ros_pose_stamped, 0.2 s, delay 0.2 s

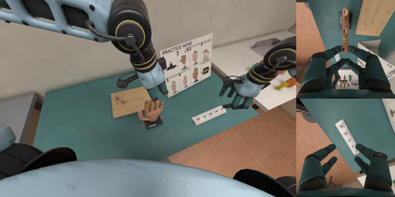R 390 -319 201, 0 0 -100, 100 -4 0, 45, tips 19 -31 131, 19 31 131, -19 31 131, -19 -31 131. L 343 -3 285, 14 -26 -96, 89 46 0, 11, tips 19 13 130, 19 -14 131, -19 -5 130, -19 4 130. Base. Camera 123 5 566, 55 6 -83, 10 -99 0
right_pose: {position: {x: 0.3901, y: -0.3189, z: 0.2008}, orientation: {x: 0.722, y: 0.692, z: 0.001, w: 0.001}}
right_gripper: {position: 0.0454}
right_thumb: {thumb_x: 0.0188, thumb_y: -0.0305, thumb_z: 0.1307}
right_index: {index_x: 0.0186, index_y: 0.0311, index_z: 0.1310}
right_middle: {middle_x: -0.0186, middle_y: 0.0311, middle_z: 0.1312}
right_ring: {ring_x: -0.0186, ring_y: -0.0308, ring_z: 0.1311}
left_pose: {position: {x: 0.3429, y: -0.0028, z: 0.2853}, orientation: {x: 0.516, y: 0.843, z: -0.076, w: 0.129}}
left_gripper: {position: 0.0113}
left_thumb: {thumb_x: 0.0189, thumb_y: 0.0132, thumb_z: 0.1298}
left_index: {index_x: 0.0186, index_y: -0.0143, index_z: 0.1305}
left_middle: {middle_x: -0.0186, middle_y: -0.0055, middle_z: 0.1298}
left_ring: {ring_x: -0.0186, ring_y: 0.0040, ring_z: 0.1299}
base: {forward: 0.0000, left: 0.0000, turn_left: 0.000}

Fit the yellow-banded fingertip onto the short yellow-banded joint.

right_pose: {position: {x: 0.3901, y: -0.3186, z: 0.2009}, orientation: {x: 0.722, y: 0.692, z: 0.001, w: 0.001}}
right_thumb: {thumb_x: 0.0187, thumb_y: -0.0312, thumb_z: 0.1305}
right_index: {index_x: 0.0186, index_y: 0.0317, index_z: 0.1312}
right_middle: {middle_x: -0.0186, middle_y: 0.0317, middle_z: 0.1312}
right_ring: {ring_x: -0.0186, ring_y: -0.0312, ring_z: 0.1310}
left_pose: {position: {x: 0.3434, y: -0.0022, z: 0.2763}, orientation: {x: 0.505, y: 0.850, z: -0.081, w: 0.128}}
left_gripper: {position: 0.0000}
left_thumb: {thumb_x: 0.0189, thumb_y: -0.0099, thumb_z: 0.1177}
left_index: {index_x: 0.0186, index_y: 0.0231, index_z: 0.1051}
left_middle: {middle_x: -0.0186, middle_y: 0.0278, middle_z: 0.1041}
left_ring: {ring_x: -0.0186, ring_y: -0.0293, ring_z: 0.1033}
base: {forward: 0.0000, left: -0.0001, turn_left: 0.000}
